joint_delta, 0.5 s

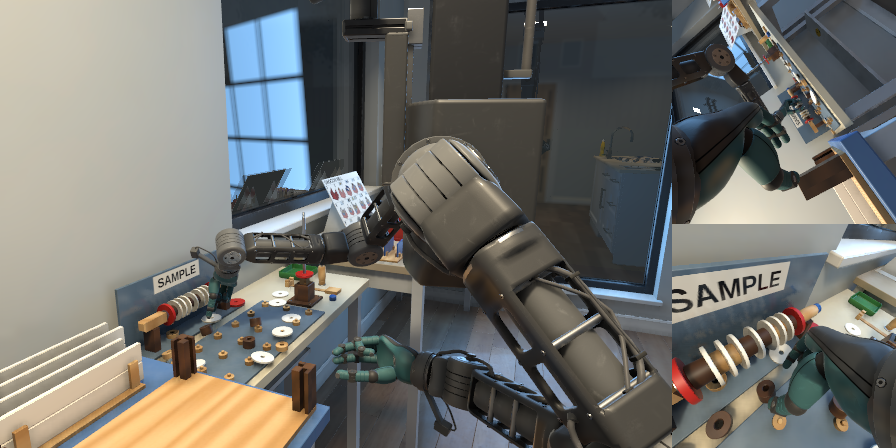R joints 27 33 -35 92 10 -92 112, 591 -305 61, 25 21 -95, 22 -96 -16, 31, tips 15 15 124, 15 79 125, 6 43 74, -10 40 66. L joints -44 35 -57 125 -126 -45 21, 188 41 128, 97 23 -2, -23 97 -1, 45, tips 15 -17 124, 24 -77 126, 7 -77 125, -10 -40 66. Torso joints 371. Base. Camera 90 781 557, 14 -97 -22, -99 -15 0

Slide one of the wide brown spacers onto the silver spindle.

R510470490436485543501499t499500500i500500500m500500500r500500500 L500500500500500500500499t500500500i500500500m500500500r500500500 B500500500
